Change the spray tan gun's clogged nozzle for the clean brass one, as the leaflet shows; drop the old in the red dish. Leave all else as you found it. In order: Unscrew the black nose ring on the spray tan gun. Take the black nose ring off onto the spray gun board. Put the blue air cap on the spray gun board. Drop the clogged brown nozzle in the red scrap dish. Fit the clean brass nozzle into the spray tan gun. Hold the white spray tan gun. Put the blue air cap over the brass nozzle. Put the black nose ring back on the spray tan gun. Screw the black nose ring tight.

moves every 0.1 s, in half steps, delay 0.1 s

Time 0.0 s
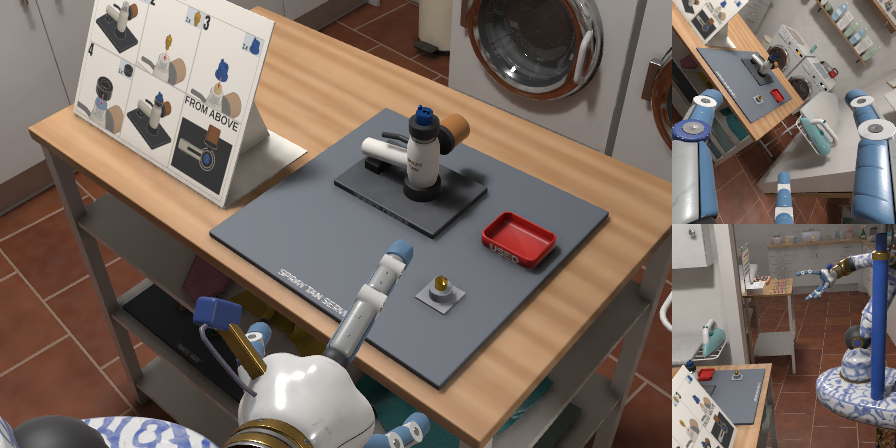C543 R499624347533536587594481472142t500418647i571541647m429541647e401592316

hold
R500494500
R500482500e500482500
R500466500e500464500
R500454500e500454500
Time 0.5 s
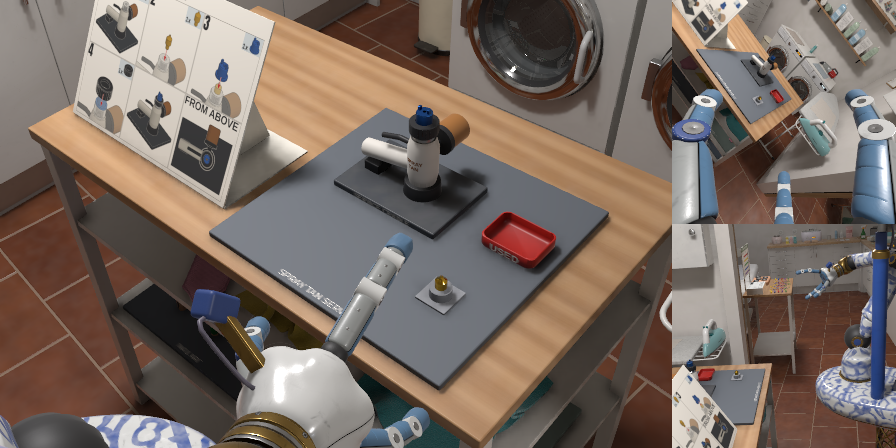C543 R499621347533536587594481472142t500418647i571541647m429541647e401591316

R500444500e499456502
R500448500e500458500
R500456500e500458500
R500460500e500458500
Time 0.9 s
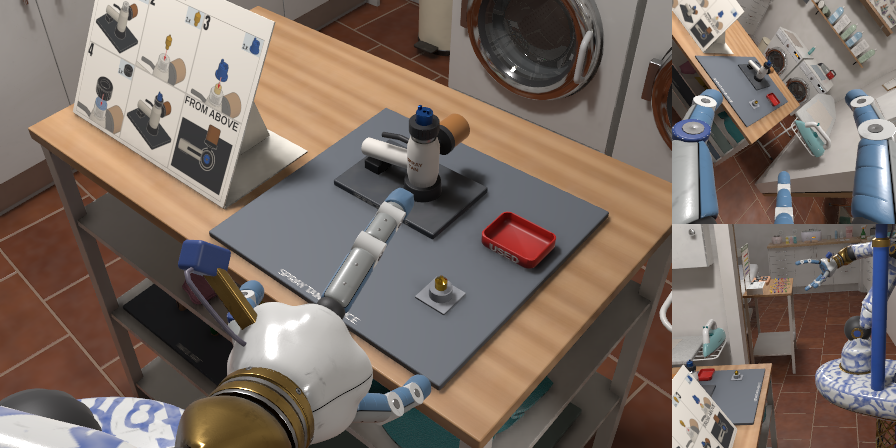C543 R499610347533536587594481472142t500418647i571541647m429541647e401582316

R500458500e500458500
R500462500e501458498
R500474500e501460498
hold
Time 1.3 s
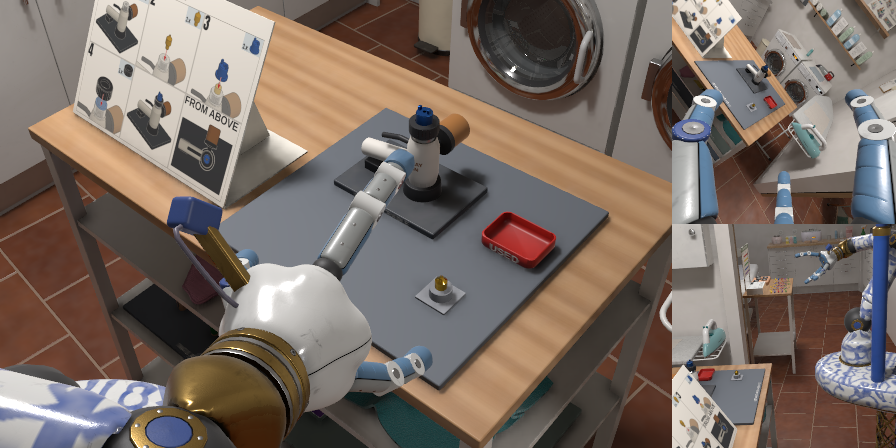C543 R499602347533536587594481472142t500418647i571541647m429541647e401573316

hold
hold
hold
hold
R502500501
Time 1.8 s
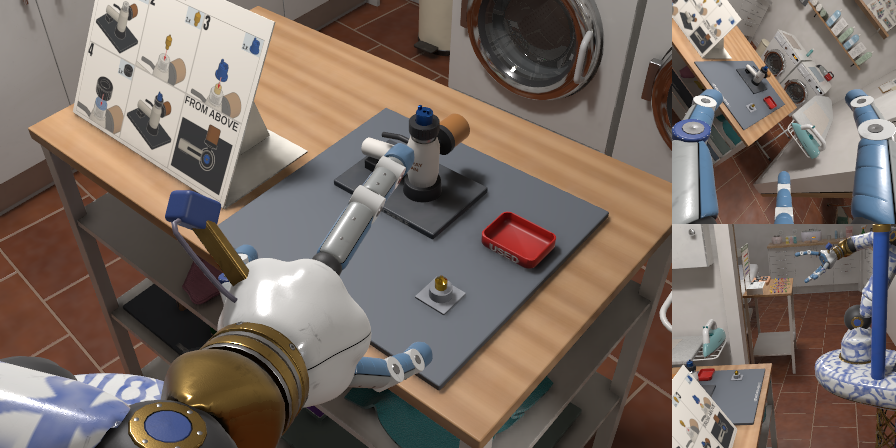C543 R499602347533536587594481472142t500418647i571541647m429541647e401570316

R504502505500500504500
R509506509499502511500e509496500
R514512516497504519500e513496500
R520518526496508529500e521492502
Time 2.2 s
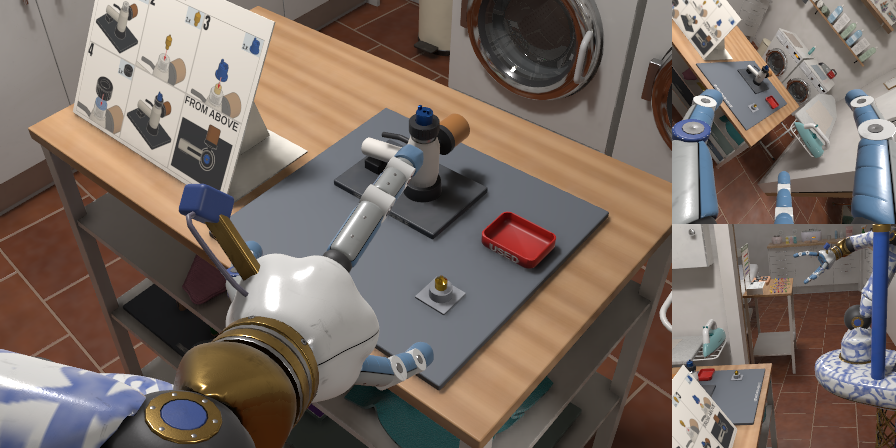C543 R500603348532538587595485471142t500418647i571541647m429541647e402570316

R526524536494512537500e530488507
R530528545493514544500e537484511
R532532551490518549500e542484515
R535536559488524553500e546484520
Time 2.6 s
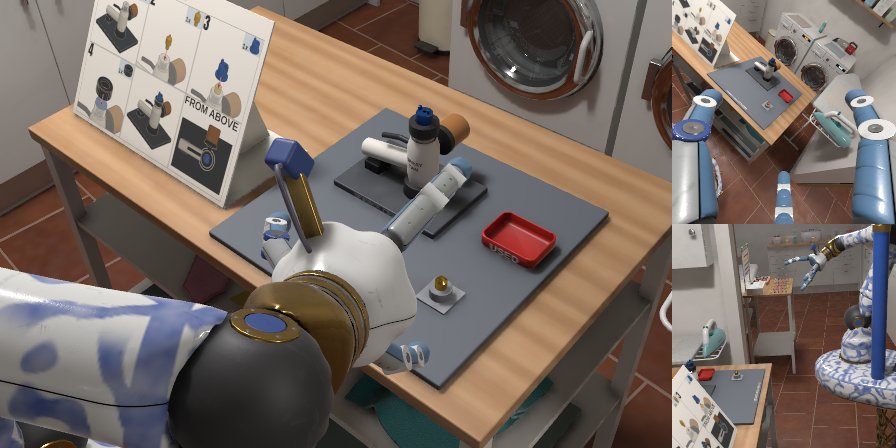C543 R505609356526550582593511464142t500418647i571541647m429541647e408567317

R534540568485528553500e549484523
R535542575483532554500e550484529
R533544583482536552500e552484534
R529544590479542548500e548486541
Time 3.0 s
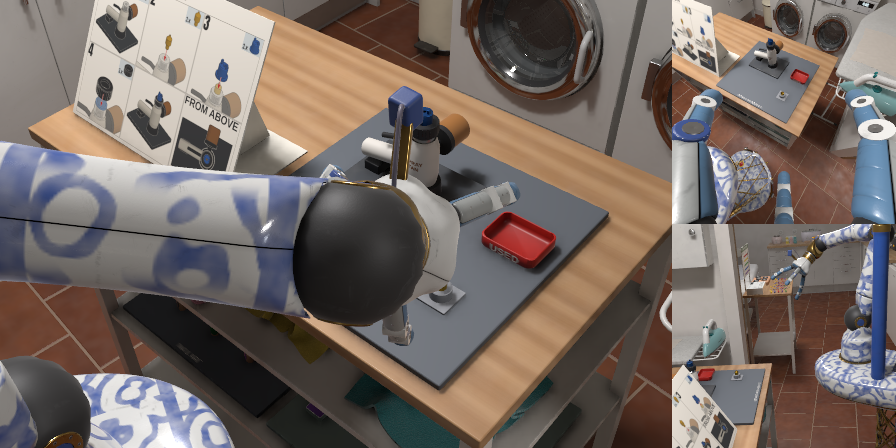C543 R512618370518568571573539444142t500418647i571541647m429541647e419564322

R524542596480546542500e544488546
R518542600482548538500e540490548
R513540604483548532500e538492552
R507538607486548527500e532496555
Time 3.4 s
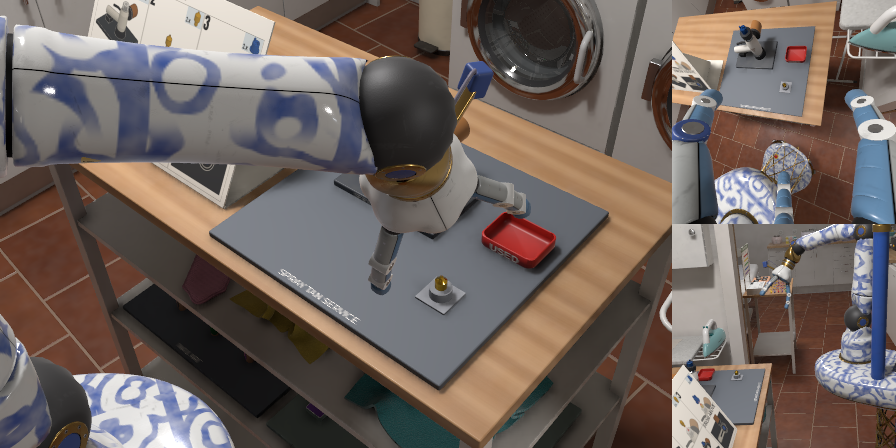C543 R517628392516583554532547418142t500418647i571541647m429541647e431561336

R499536610490548519500e525498556
R491532608493546514500e519500555
R485530605496542512500
R479528600500538509500
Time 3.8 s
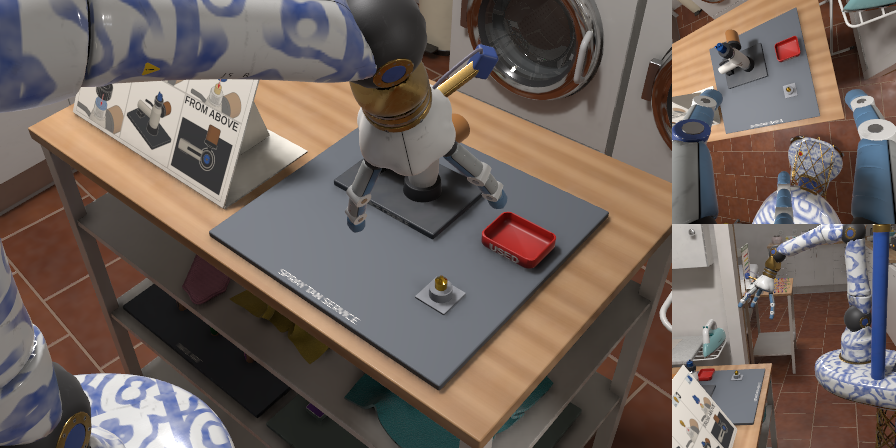C543 R516635412519588543502544410142t500418647i571541647m429541647e435560345

R476526593502534505500
R474520584504530505500
R472518574504526505500
R473516560504520505500
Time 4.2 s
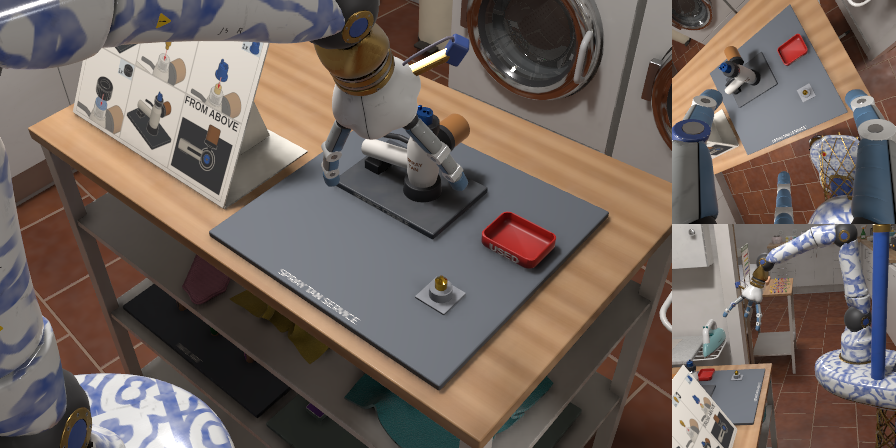C543 R512640430524589539478544413142t500418647i571541647m429541647e436561355

R478512547505516503500
R485508533504510500500
R491504518503506499500
R496502507502502501500
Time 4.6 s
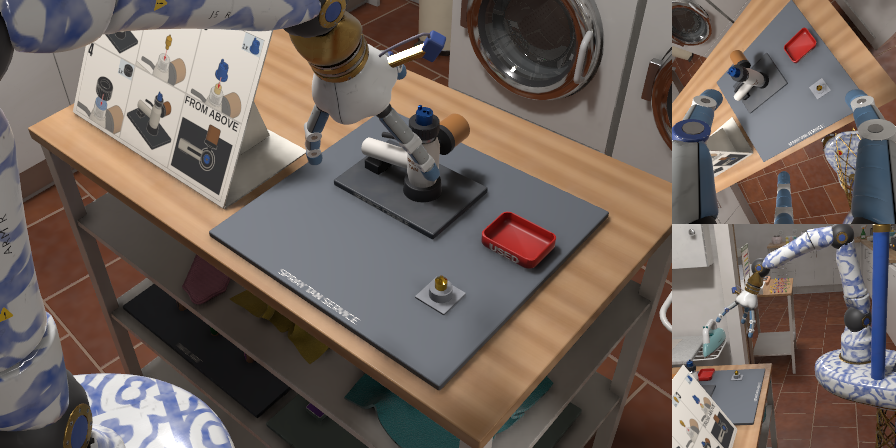C543 R508642440527588538469546417142t500418647i571541647m429541647e436562360

hold
hold
hold
B503502500
B511507500
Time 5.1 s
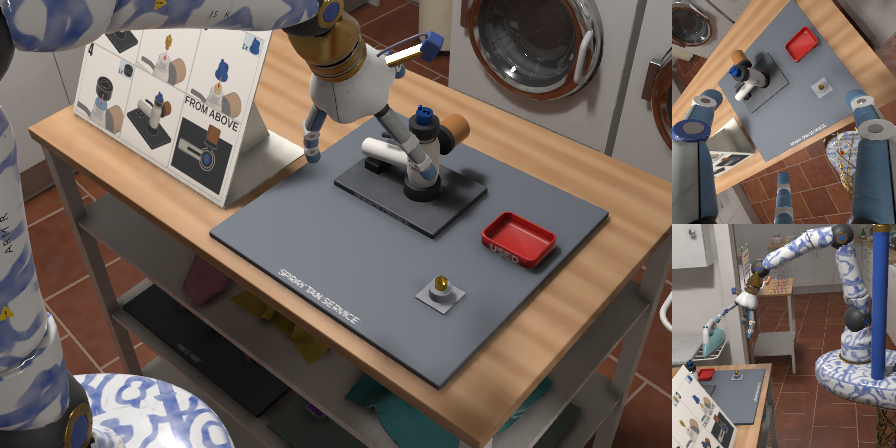C543 R507643440527588539468546417142t500418647i571541647m429541647e436562361

B521514500
B530520500
B536523500
B537524500
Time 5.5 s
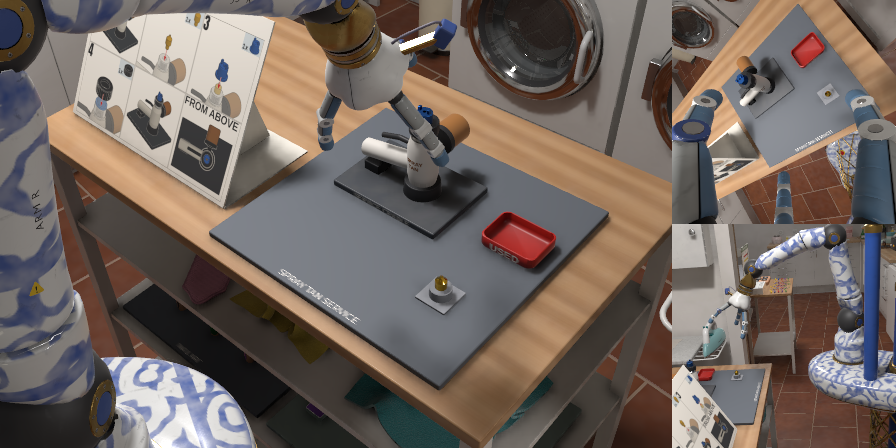C543 R512642448527588539468546417142t500418647i571541647m429541647e441562368

B534522501
B526518501
B516511500
hold
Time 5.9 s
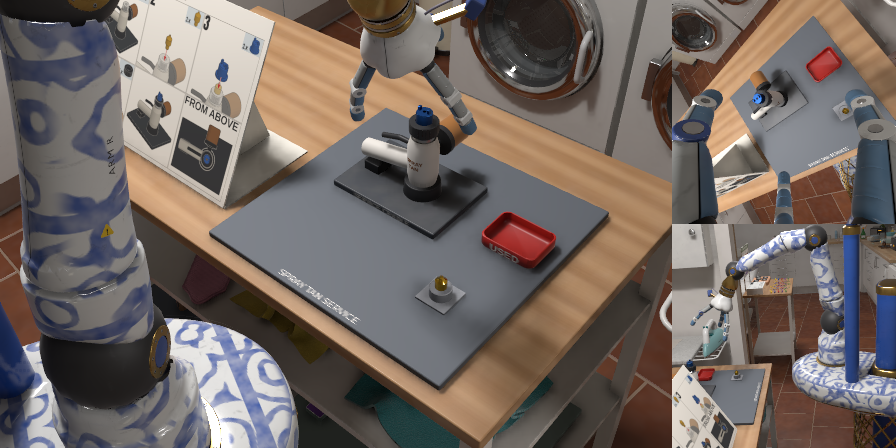C543 R522643462526588539468546417142t500418647i571541647m429541647e450562382

hold
hold
hold
R501506514496504500500t500502500i498499500m502499500
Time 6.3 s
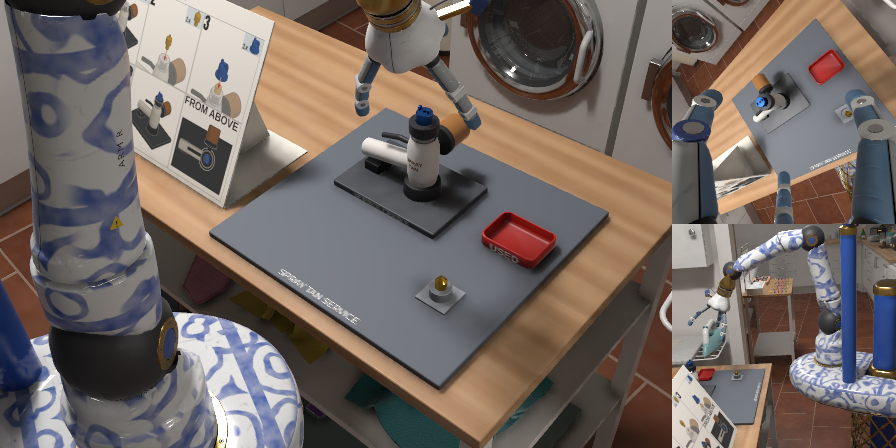C543 R522642463527588539468546417142t500418647i571541647m429541647e452562383

R503512529489508503500t500508500i493496500m507496500
R505520546485512510500t500512500i490494500m510494500
R510524555484512518500t500511500i490494500m510495500
R511524553482514522500t500509500i491495500m509495500
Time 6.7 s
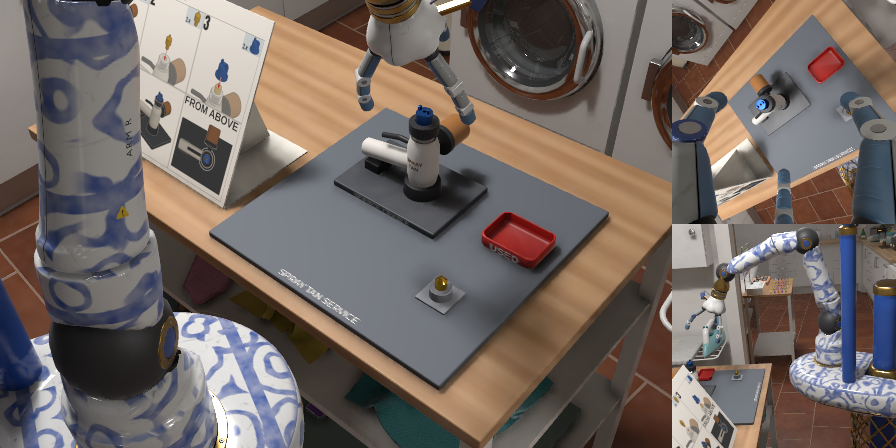C543 R523645468525591532463539416133t500425647i564537647m436537647e453564392

R509526552481514524500t500506500i491495500m509495500
R508528549479514523500t500505500i491495500m509494500
R509530548478514520500t500505500i491495500m509494500
R509536548479514518500t500506500i491495500m509494500
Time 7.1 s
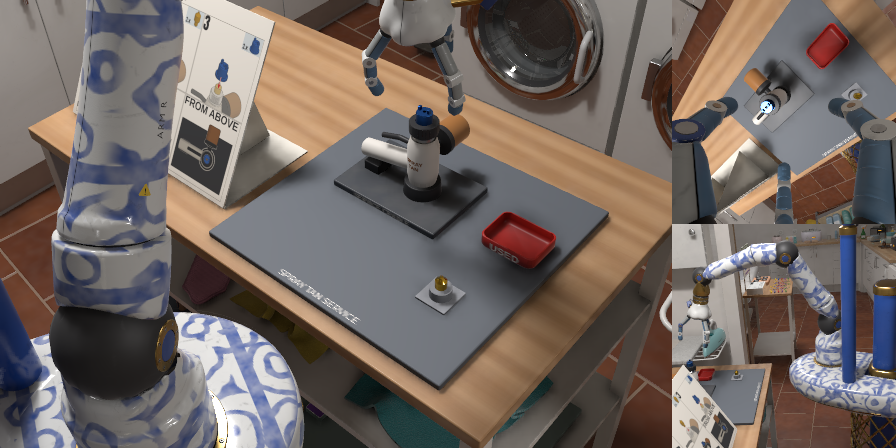C543 R525651479510599514448517416107t500436647i552530647m448530647e462578417

R507542547480514517500t500508500i490494500m510495500
R505544537486510513500t500508500i490494500m510495500
R504538527492506507500t500508500i490494500m510495500
R502522513t500508500i490495500m510494500
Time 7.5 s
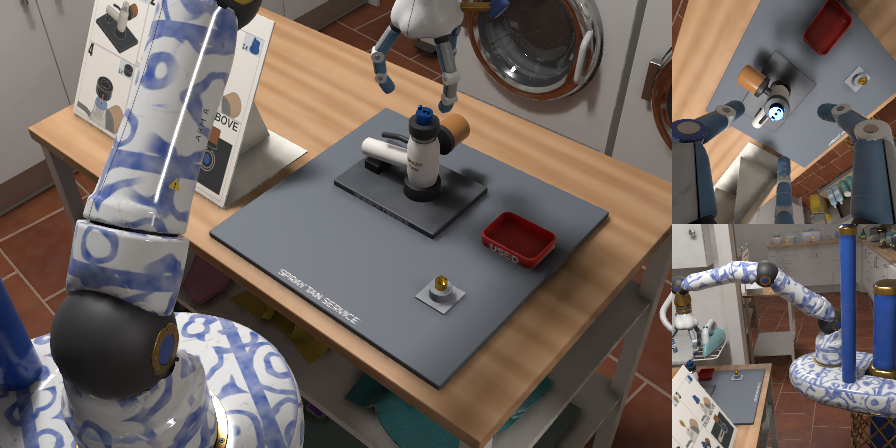C543 R526659487501600501440501420087t500444647i542524647m458525647e469590427

Rt500508500i495497500m504497500
Rt500509500i496498500m504497500
Rt500508500i499499500m501499500
Rt500507499i489493497m511494497
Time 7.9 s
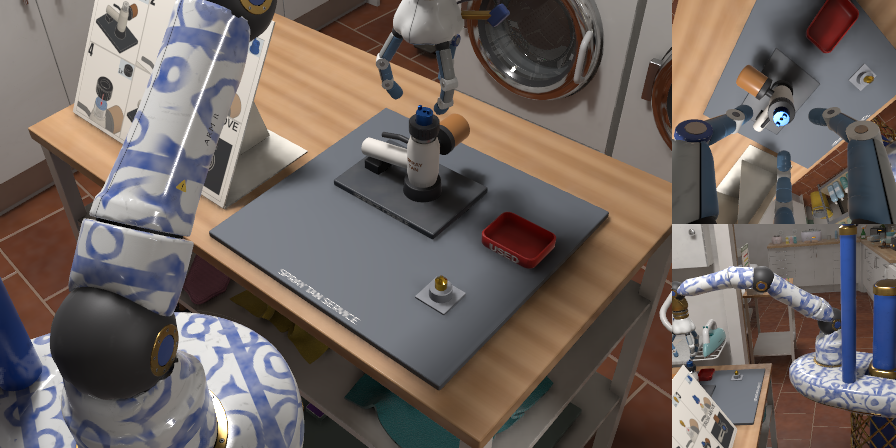C543 R526662489500600500439500420067t500455647i534520647m466520647e471593429

Rt500502500i499499500m501500500
Rt500503499i498499499m502499499
Rt500503500i504503501m496502501
R500502500t500503500
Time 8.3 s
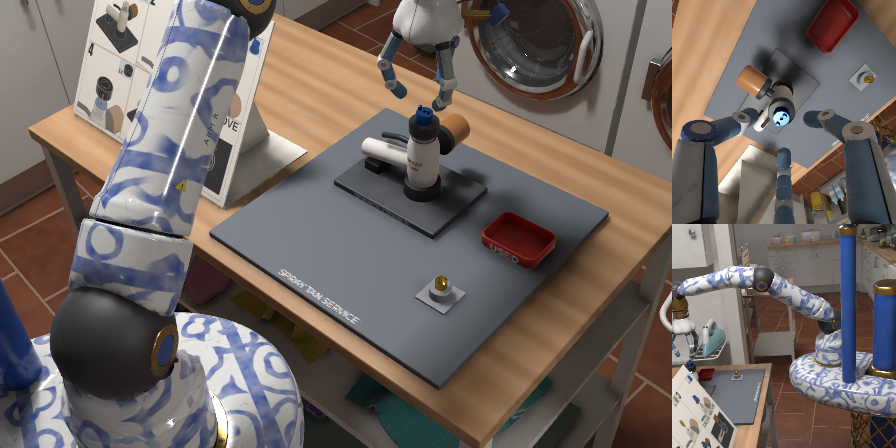C543 R526662489500600500440500420058t500459647i530517646m470518646e471593429

R498516504
R499534506m499501500
R499550506i501500500
R499556502
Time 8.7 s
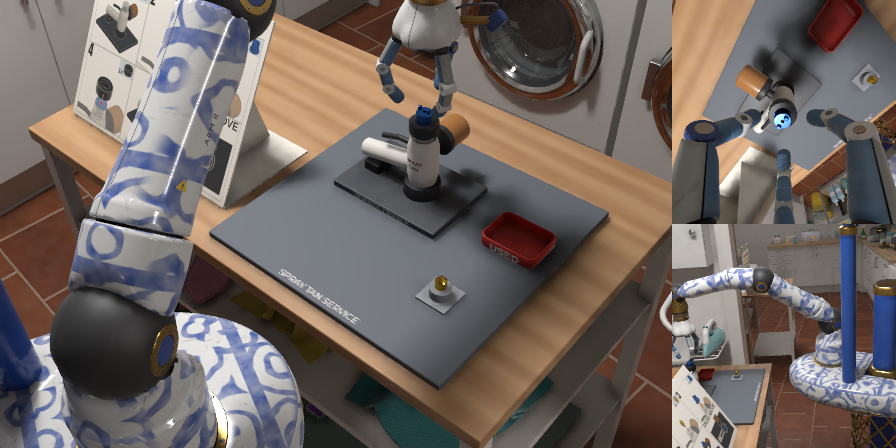C543 R526665489500600500439500420059t500462647i532519647m468519647e471594430

R500548500
R500534500
R500520500
hold
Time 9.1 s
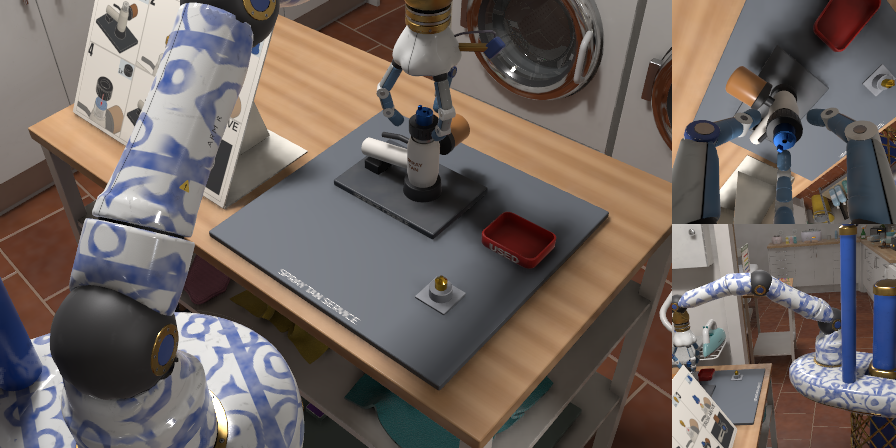C543 R526675490500600499439500420060t500462647i533519647m467519647e471597432

hold
Rt500503500i497499500m502499500
Rt500505500i496497500m504497500
Rt500505500i496497500
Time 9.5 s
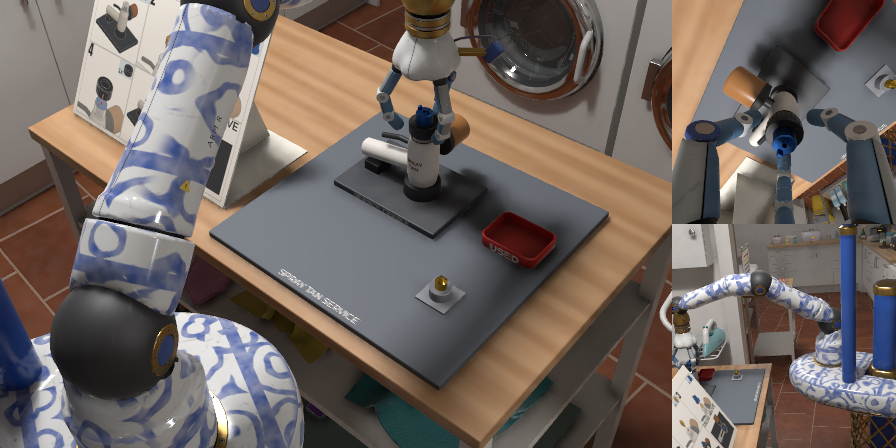C543 R526676490500600500439500420058t500464647i532519647m468519647e471597432

Rt500505500i496497500m504497500
Rt500505500i495498500m504498500
Rt500505500i495498500m504498500
Rt500505500i495498500m504498500
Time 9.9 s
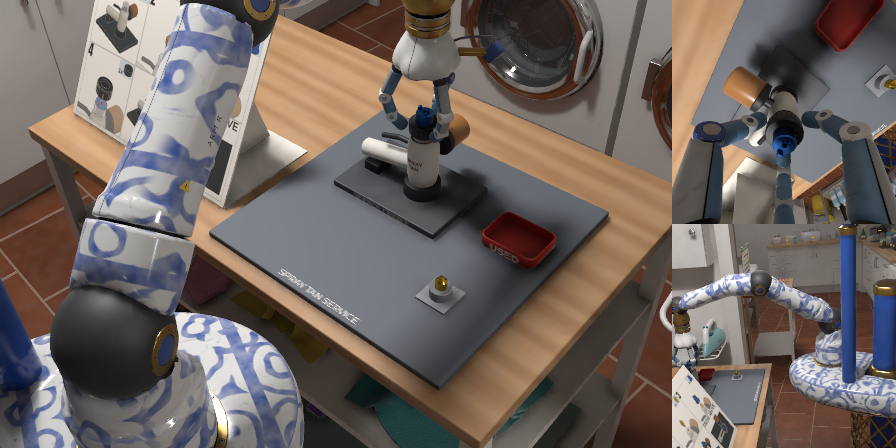C543 R526676490500600500439500420046t500470647i527515647m473515646e471597432

Rt500505500i496497500m504498500
Rt500500499i500499500m504498500
Rt500504498i495497498m505497498
Rt500508497i489494496m510494496
hold
Rt500509497i488493495m510494496
Rt500507498i490494496m509495497
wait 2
R500498500500456500500
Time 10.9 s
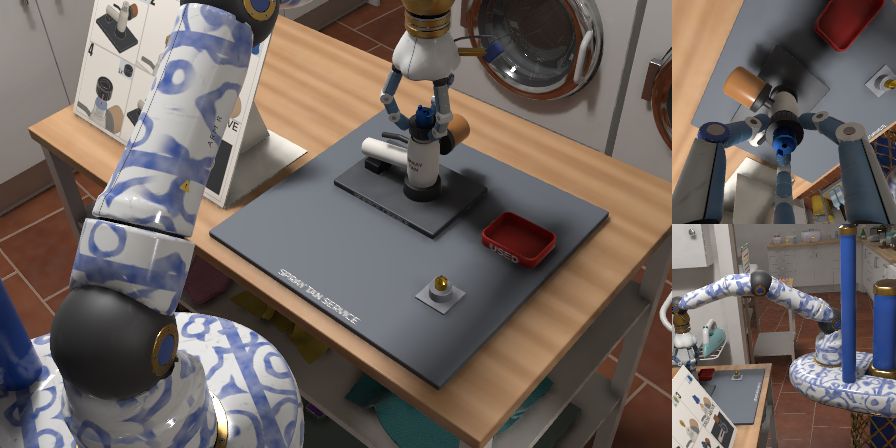C543 R526676490500600500440500420039t500473646i524514647m476514646e471597432

R500498500500412500500
R500498500502390501500
R499498497501388503500t500508497i492489495m514501495
R501498498499386502500t500509497i493484495m516502495
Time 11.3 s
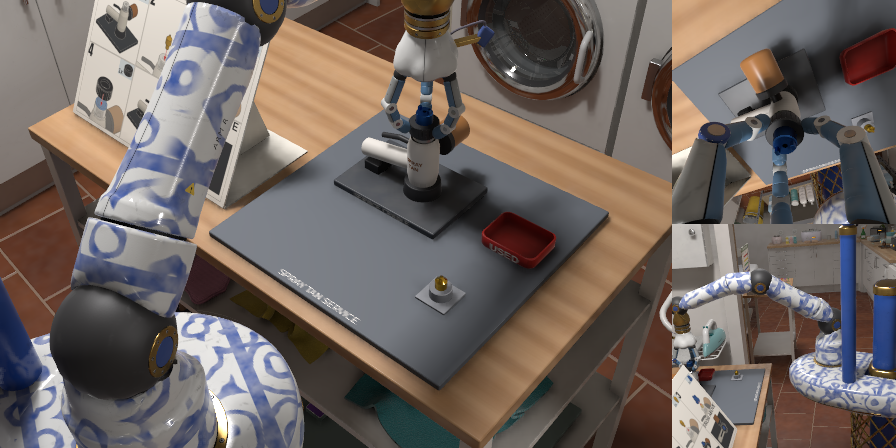C543 R526676490500600500494500400039t500473646i520519646m474509646e473596431

R500498500500386500500t500511496i493482495m517503495
R500498500502386501500i493482495m517502495
R503498499502388501500m514499495
R504498502500388500500i489486494
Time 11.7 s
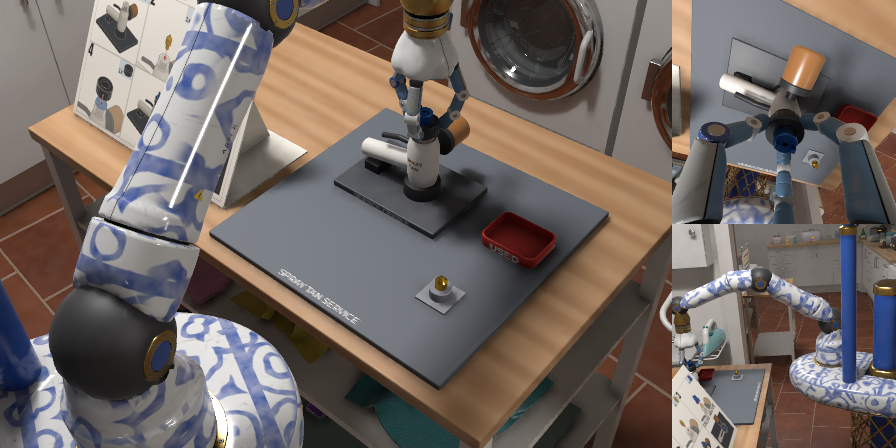C543 R525676490500600500569500427038t500473646i524515647m478513646e476595428

R504498502500388500500
R503500504501388503500
R503500504501388503500
R501498503500388500500
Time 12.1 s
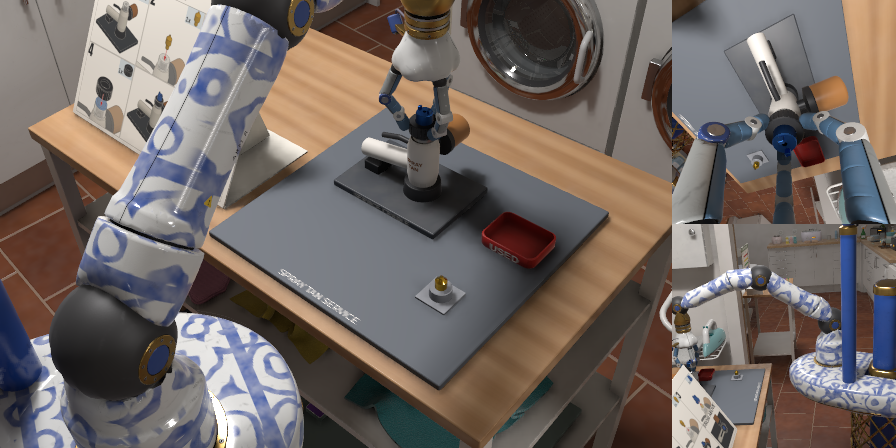C543 R526676489500600500600500499038t500473646i524514646m478513646e480594425

R501498503500388500500
R500500504499388502500m511497496
R498500504499388502500
R498498504500388500500
